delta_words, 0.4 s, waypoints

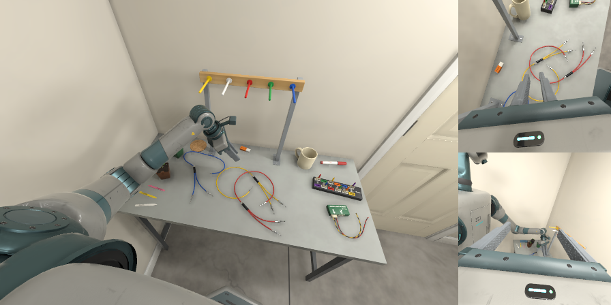R 302 140 96, -85 7 53, 52 -11 85, 128. L 27 618 543, 46 88 12, 20 3 -98, 26. Camera 815, 0 74 67, 100 0 0

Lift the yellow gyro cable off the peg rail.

R right 0 tipaway 0 L right 1 down 156 away 87 tipnear 3 cw 3 tipleft 7
